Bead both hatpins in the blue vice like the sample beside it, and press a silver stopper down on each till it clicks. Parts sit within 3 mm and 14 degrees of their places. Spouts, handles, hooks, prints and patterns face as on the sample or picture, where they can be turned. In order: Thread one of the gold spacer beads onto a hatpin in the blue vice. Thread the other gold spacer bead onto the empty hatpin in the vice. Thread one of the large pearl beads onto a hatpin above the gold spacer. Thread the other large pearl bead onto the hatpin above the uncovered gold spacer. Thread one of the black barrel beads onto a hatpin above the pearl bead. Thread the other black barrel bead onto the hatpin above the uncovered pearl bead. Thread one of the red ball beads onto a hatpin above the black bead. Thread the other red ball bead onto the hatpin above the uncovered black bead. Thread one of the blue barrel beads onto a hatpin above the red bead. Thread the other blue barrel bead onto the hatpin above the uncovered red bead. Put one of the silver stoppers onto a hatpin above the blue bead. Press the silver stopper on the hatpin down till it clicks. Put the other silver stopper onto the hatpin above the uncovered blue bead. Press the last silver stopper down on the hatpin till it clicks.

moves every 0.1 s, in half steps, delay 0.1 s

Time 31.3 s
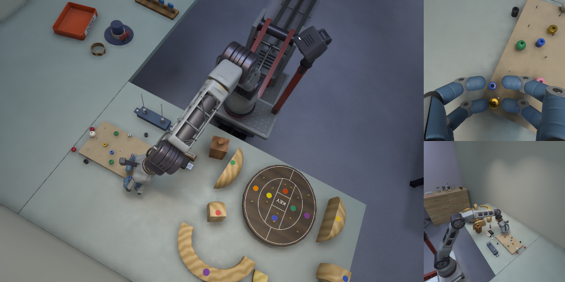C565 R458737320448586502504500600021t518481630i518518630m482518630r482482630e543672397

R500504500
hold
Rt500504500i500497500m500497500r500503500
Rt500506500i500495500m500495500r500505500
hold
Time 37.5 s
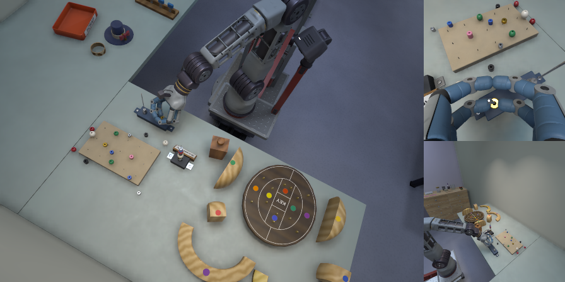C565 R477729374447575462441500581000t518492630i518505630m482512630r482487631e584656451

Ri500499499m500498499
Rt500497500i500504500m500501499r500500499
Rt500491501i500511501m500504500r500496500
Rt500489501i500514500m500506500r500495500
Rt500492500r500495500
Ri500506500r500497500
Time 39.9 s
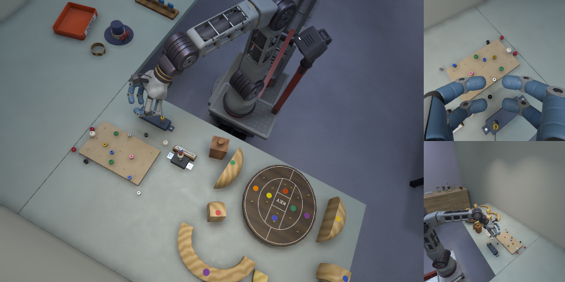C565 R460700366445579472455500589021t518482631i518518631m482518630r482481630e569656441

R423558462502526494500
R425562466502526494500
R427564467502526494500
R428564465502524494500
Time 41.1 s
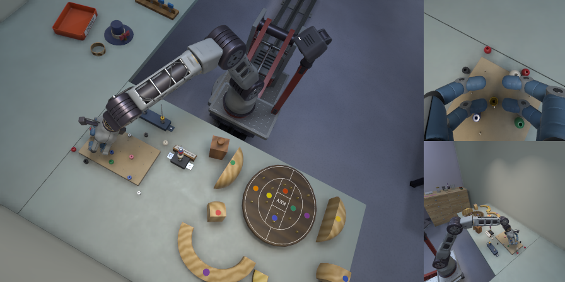C565 R426731350448586498494499600021t518482631i518518631m482518630r482481630e532671410

R500510500
R501522498497500501500
R503524499
R502520501
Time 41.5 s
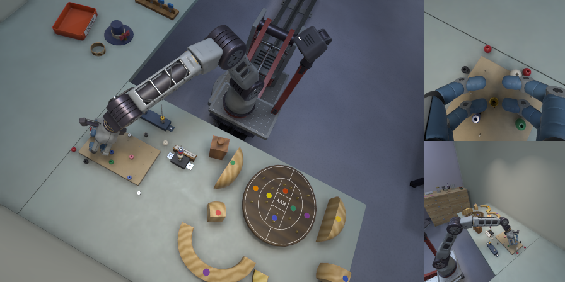C565 R426733350448585497494500600021t518482631i518518631m482518630r482481630e532671410

R500520500
R500518500
R500510500
hold
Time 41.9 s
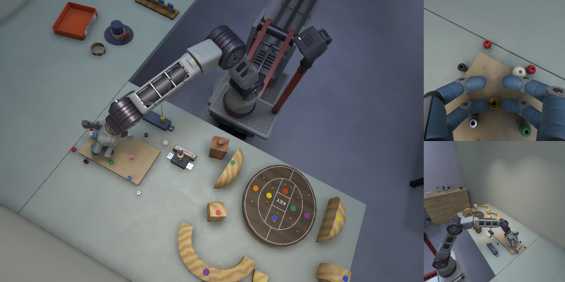C565 R426737350448585496494501600021t518482631i518518631m482518630r482481630e532671410

hold
Rt500503500i500496500m500497500r500503500
Rt500505500i500495500m500495500r500505500
Ri500495500
Rt500503500i500495500m500495500r500505500
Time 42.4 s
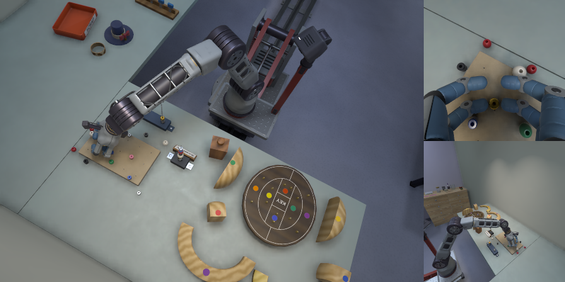C565 R426738350448585496494501600015t518484631i518516631m482516630r482483630e532671410

Rt500503500i500495500m500495500r500505500
Rt500503500i500495500m500498500r500502500
Rt500503500i500495500m500501500r500499500
Rt500504500i500495500
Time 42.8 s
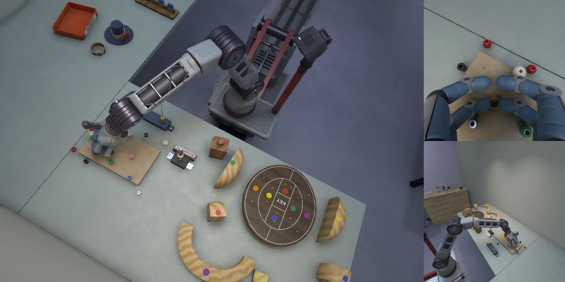C565 R426737350448585496494501600006t518488631i518510631m482513631r482487631e532671410

Rt500504500i500495500
Rt500504500
Rt500504500
Rt500500499i500497498m500497499r500503499
Rt500500498i500496497m500496498r500504498
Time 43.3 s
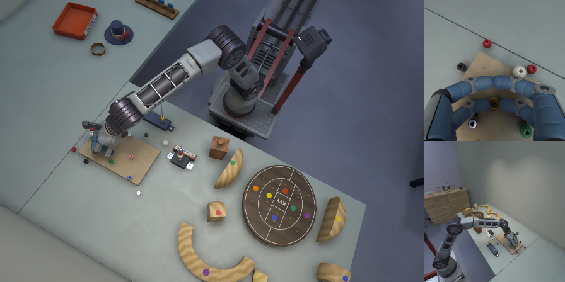C565 R426738350448585496494501600000t518492631i518506631m482513631r482486631e532671410

Rt500501498i500495497m500495498r500505498
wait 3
R500492500
R502480501500498500500
R509462508500490500500
R518450519499482502500
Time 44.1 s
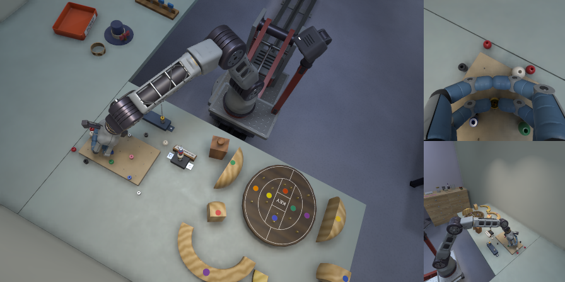C565 R426736350448585496493500600000t518492630i518504630m482513630r482487631e532670410

R530444531499472502500
R541446542499466502500
R546446546499462502500i500497498
R547450547499462502500
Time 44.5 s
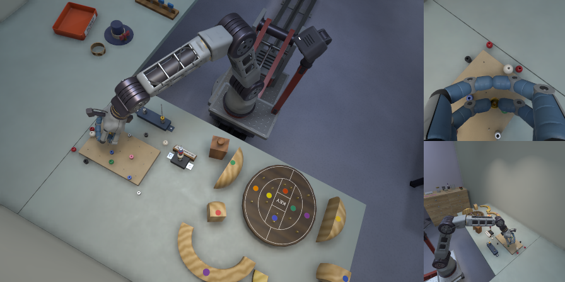C565 R433724356449585486474500597000t518492630i518504630m482513630r482487631e541664420

R548450545499462502500
R548450545499462502500
R547450547500462500500
R547450547500462500500t500501499
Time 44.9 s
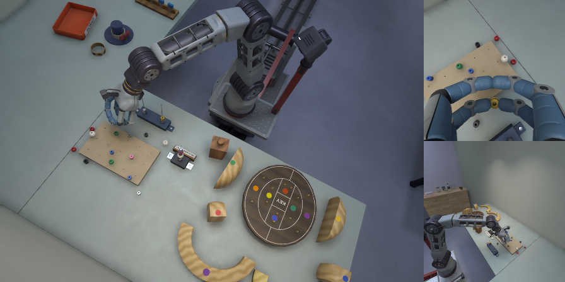C565 R443713365453584471448500585000t518492630i518504630m482513630r482487631e554658432

R547450547499462502500
R546452544499464502500
R537462536500472500500i500498498
R526474524500480500500
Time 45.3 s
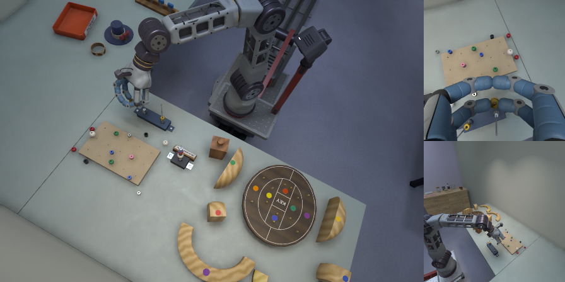C565 R454702375461583459427499568000t518492630i518504630m482513630r482487631e564656440

R512486512500488500500
R503496503
Ri500498499
R500500500
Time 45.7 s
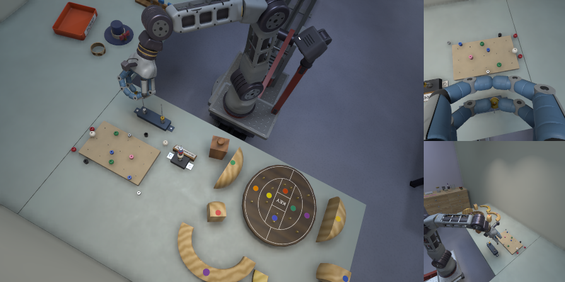C565 R458699378466583455420499560000t518492630i518505630m482513630r482487631e566656441

R502500501
R507504509
R513508516
R513512516
R510514513
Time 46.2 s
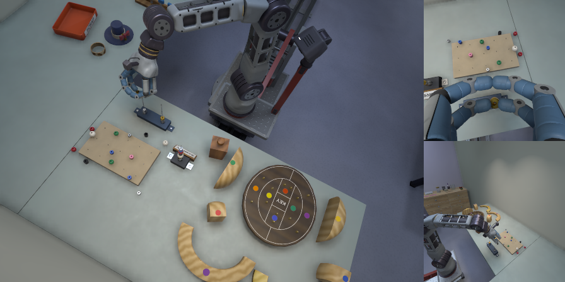C565 R459700380466583456420499560000t518492630i518505630m482513630r482487631e568656442

R506516507
R503516503503502499500
R502520501
R500524500500500500500
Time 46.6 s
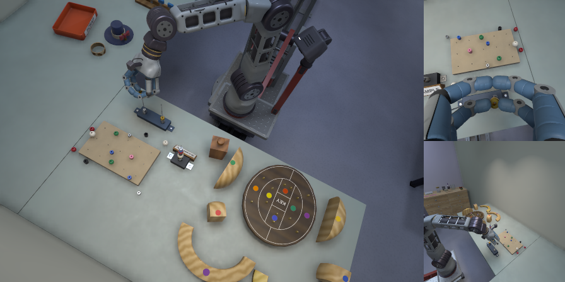C565 R461703382466583456421499561000t518492630i518505630m482513630r482487631e570656443

R500536500497500503500
R500550500494500504500
R501560503493500506500
R501564503491500507500
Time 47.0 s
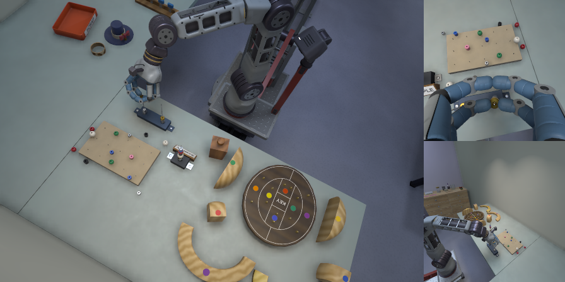C565 R461711382464582455421499561000t518492630i518505630m482512630r482487631e571656443

R501566503491500507500
R501564503493500506500
R502550501496500505500
R502532501497500503500
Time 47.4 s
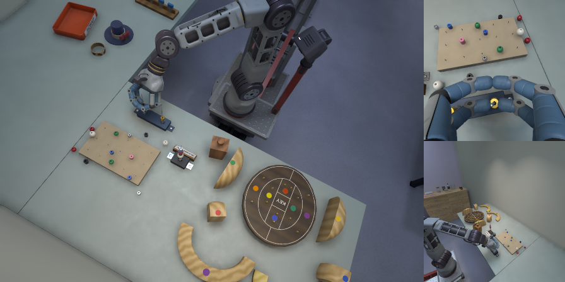C565 R461725382461577450421499561000t518492630i518505630m482512630r482487631e572656444

R500516500
hold
hold
hold
hold
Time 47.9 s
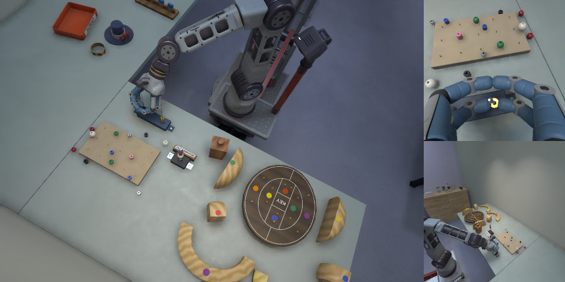C565 R461729382460576449421499561000t518492630i518505630m482512630r482487631e572656443

Rt500501499i500499499m500497499r500503498
Rt500495500i500506500m500502499r500499499
R500500500t500489502i500514501m500507500r500494500
Rt500487501i500516501m500508500r500492500
Rt500491500m500507501
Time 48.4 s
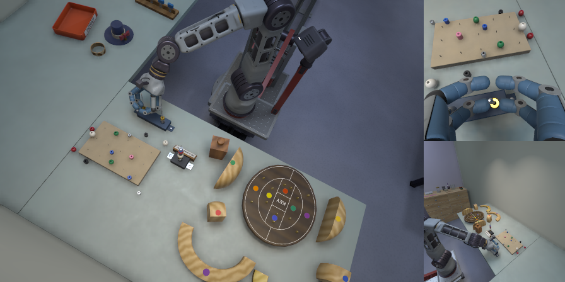C565 R461729382460576449421499561012t518484631i518513630m482516630r482484630e572656443

Rt500496499i500506500
Rt500500499
Rt500501500
hold
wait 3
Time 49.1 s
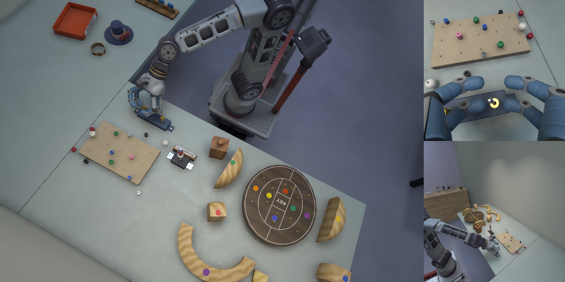C565 R461729382460576448421499561026t518479631i518521631m482521631r482479630e572656443

R500484500
R500464500
R500440500
R500420500
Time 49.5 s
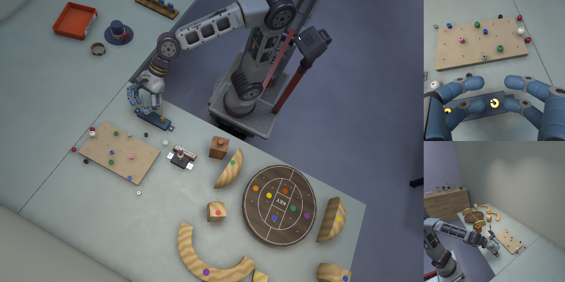C565 R461724382460576448421499561026t518479631i518521631m482521631r482479630e573656444

R500406500
R501400498
R507402490501508498500
R512412481502516494500
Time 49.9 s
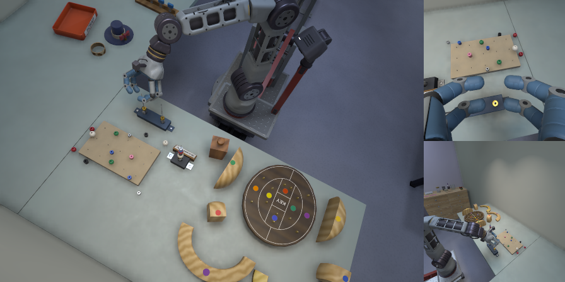C565 R461701381459576450422499563026t518479631i518521631m482521631r482479630e576656445

R520438469503524493500
R523464462504530491500
R524482460504534491500
R524494460504536491500
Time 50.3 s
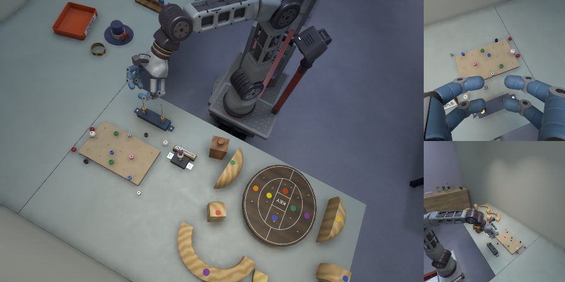C565 R465691375455580459435502576026t518479631i518521631m482521631r482479630e576656445

R526502461504536491500
R526506461504534491500
R524512465503534488500
R523516466503534488500
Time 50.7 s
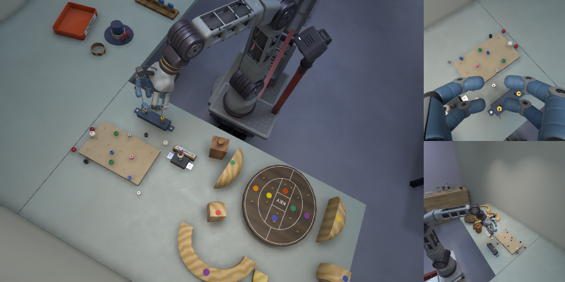C565 R471692367452584474457503590026t518479631i518521631m482521631r482479630e573656443

R522520468504534491500
R522526470504536491500
R521534472504536491500
R520542474505534489500
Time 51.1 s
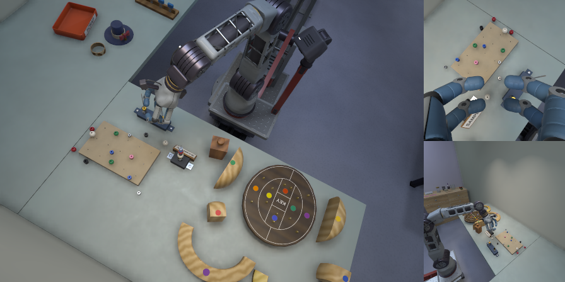C565 R475697361453588489482503598026t518479631i518521631m482521631r482479630e568656438

R519558476505532489500
R517576477504530491500
R513590484502520494500
R508596491502512496500
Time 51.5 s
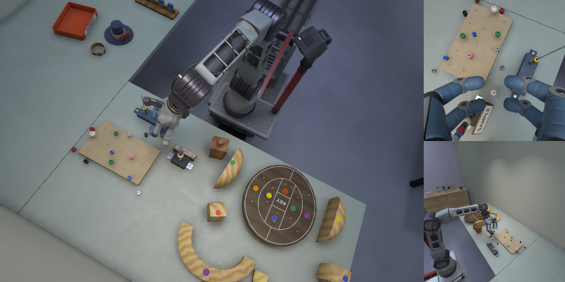C565 R479711356458591502505501600026t518479631i518521631m482521631r482479630e563657430

R503596497
R500590500
R502568501
R500544500
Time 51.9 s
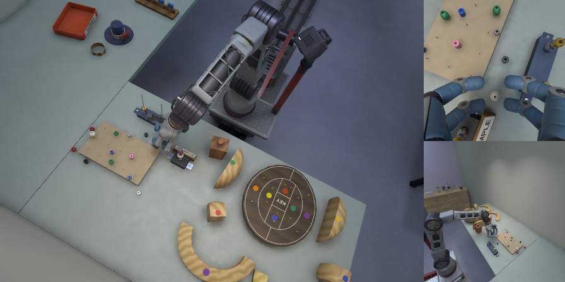C565 R480731355460591504509500600026t518479631i518521631m482521631r482479630e562658427

R500520500
hold
hold
R500500500
R500502500500502500500
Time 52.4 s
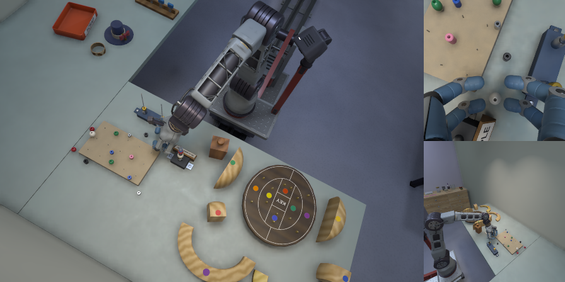C565 R480735355460591503509500600026t518479631i518521631m482521631r482479630e561658427

R499510502500508500500
R501516503500512500500
R501520503500512500500
R499518502500508500500
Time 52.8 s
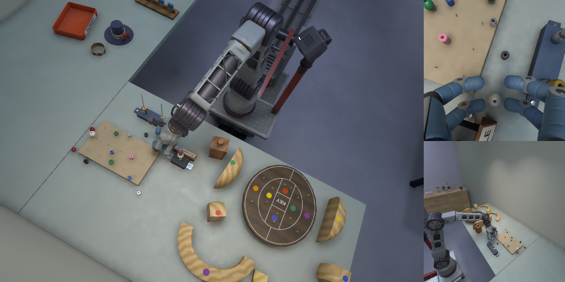C565 R480738356460591506515500599026t518479631i518521631m482521631r482479630e560658426

R499518502
R500516500t500502500i500498500m500498500r500502500
R500510500t500505500i500495500m500495500r500505500
R500504500i500495500m500495500
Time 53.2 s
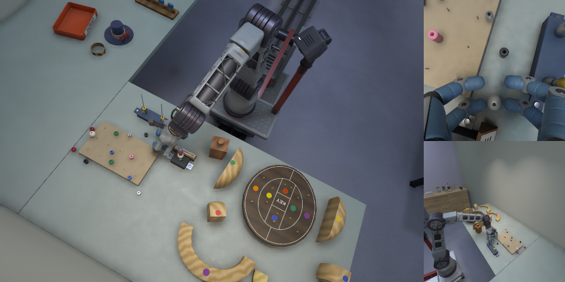C565 R480741356460591507517500598024t518480631i518521631m482520631r482480630e560659424

Rt500504500i500495500m500495500r500505500
Ri500495500m500495500r500505500
Rt500502500i500495500m500500499r500499500
Rt500503500i500495500m500500499r500499500
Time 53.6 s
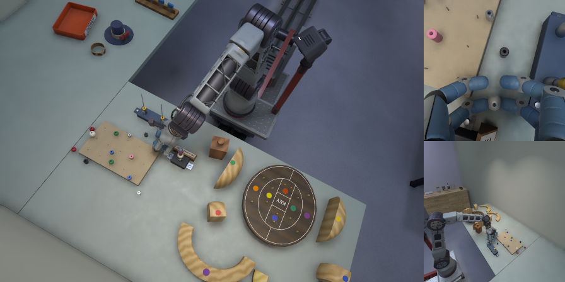C565 R480741356460591507517500599013t518485631i518514631m482516631r482484631e560659424

Rt500503500i500495500
Rt500504500i500495500
Rt500504500i500495500
Rt500504500i500495500
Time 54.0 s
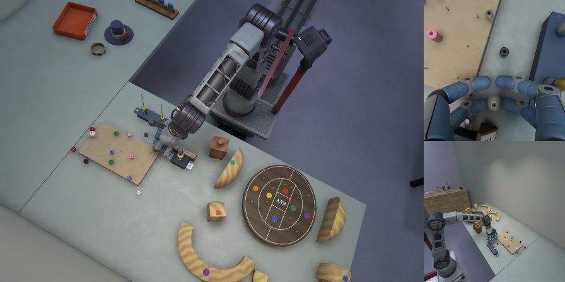C565 R480741356460591507517500599004t518489631i518509631m482516631r482482631e560659424

Rt500503500
Rt500503500
Rt500504500
Ri500498499
R500494500t500500498i500496497m500497499r500504498
